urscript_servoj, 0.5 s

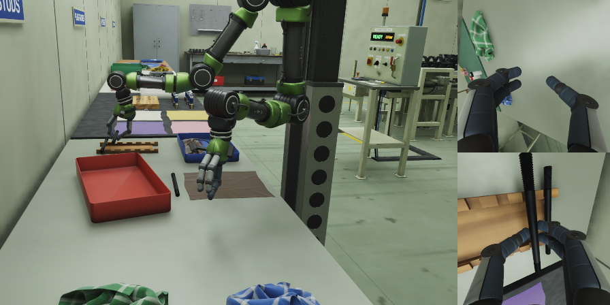R joints 4 26 66 -1 -111 -3, 639 -264 881, 36 -1 -93, 93 -3 36, 8, tips 0 -12 145, 12 12 146, -12 12 146. L joints 37 -13 118 0 -105 24, 363 474 920, 32 56 -77, -38 -66 -64, 40, tips 0 29 145, 12 -28 146, -12 -28 146. Torso joints 717. Base. Camera 526 1438 1316, -21 -94 -29, -98 21 4
servoj([0.0784, 0.4561, 1.1588, -0.0159, -1.9370, -0.0502]) # right
rq_move(240) # right
set_thumb([0.000, -0.012, 0.145]) # right
set_index([0.012, 0.012, 0.146]) # right
set_middle([-0.012, 0.012, 0.146]) # right
servoj([0.6395, -0.2238, 2.0581, -0.0006, -1.8336, 0.4121]) # left
rq_move(174) # left
set_thumb([0.000, 0.029, 0.145]) # left
set_index([0.012, -0.028, 0.146]) # left
set_middle([-0.012, -0.028, 0.146]) # left
set_torso([0.717])
set_base([0.000, 0.000, 0.0000])

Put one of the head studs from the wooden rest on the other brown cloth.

servoj([-0.0067, 0.1027, 1.6871, 0.0067, -1.9950, 0.0318]) # right
rq_move(255) # right
set_thumb([0.000, 0.007, 0.135]) # right
set_index([0.012, -0.004, 0.139]) # right
set_middle([-0.012, -0.004, 0.139]) # right
servoj([0.6383, -0.2222, 2.0558, -0.0008, -1.8333, 0.4130]) # left
set_thumb([0.000, 0.030, 0.145]) # left
set_base([0.000, 0.000, 0.0001])
